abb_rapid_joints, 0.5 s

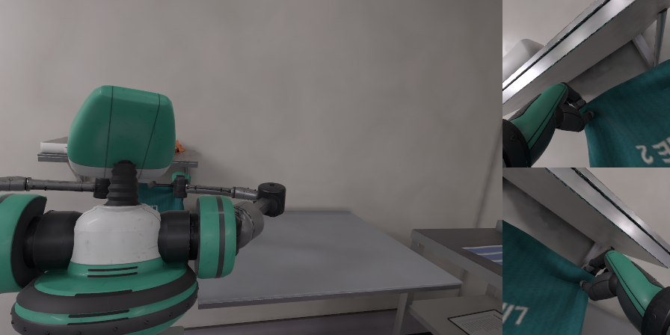R joints 111 49 -95 117 13 -68 92, 655 -110 1010, 70 4 -72, 72 -4 69, 3, tips 15 42 123, 22 60 126, 5 61 126, -13 55 122, -28 56 109. L joints 121 47 -106 117 13 -65 101, 654 103 1012, 71 -7 -70, -71 -5 -71, 0, tips 19 -44 123, 16 -60 126, 3 -56 125, -13 -50 122, -27 -53 109. Torso joints 154. Base. Camera -538 -112 1354, 95 -26 -19, -25 -96 9
T_ROB_R: MoveAbsJ [111.4,48.7,-95.3,117.0,13.1,-67.6,92.0], vmax, fine, tool0;
T_ROB_R: g_MoveTo 3.1;
T_ROB_R: Set_thumb [15.2,42.0,122.5];
T_ROB_R: Set_index [22.0,59.6,125.9];
T_ROB_R: Set_middle [4.5,60.6,125.7];
T_ROB_R: Set_ring [-13.4,55.5,122.1];
T_ROB_R: Set_little [-28.1,55.6,109.2];
T_ROB_L: MoveAbsJ [120.9,47.2,-106.0,117.1,13.3,-65.4,100.7], vmax, fine, tool0;
T_ROB_L: g_MoveTo 0.0;
T_ROB_L: Set_thumb [19.3,-43.7,122.6];
T_ROB_L: Set_index [15.6,-60.4,125.9];
T_ROB_L: Set_middle [3.5,-55.8,125.4];
T_ROB_L: Set_ring [-12.6,-50.4,121.9];
T_ROB_L: Set_little [-27.1,-52.8,109.4];
Set_torso [154.2];
Set_base [0.0,0.0,0.0];

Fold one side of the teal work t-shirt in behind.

T_ROB_R: MoveAbsJ [109.2,44.4,-95.7,106.5,16.1,-61.4,89.8], vmax, fine, tool0;
T_ROB_R: g_MoveTo 0.0;
T_ROB_R: Set_thumb [19.1,69.0,108.7];
T_ROB_R: Set_index [19.9,40.9,118.4];
T_ROB_R: Set_middle [4.7,50.5,121.4];
T_ROB_R: Set_ring [-12.9,53.1,121.2];
T_ROB_R: Set_little [-28.0,55.6,109.2];
T_ROB_L: MoveAbsJ [118.5,42.7,-106.9,106.6,16.2,-58.8,99.7], vmax, fine, tool0;
T_ROB_L: Set_thumb [20.0,-69.8,108.5];
T_ROB_L: Set_index [19.3,-38.4,117.1];
T_ROB_L: Set_middle [4.5,-46.3,120.8];
Set_torso [155.3];
Set_base [0.0,0.1,0.0];
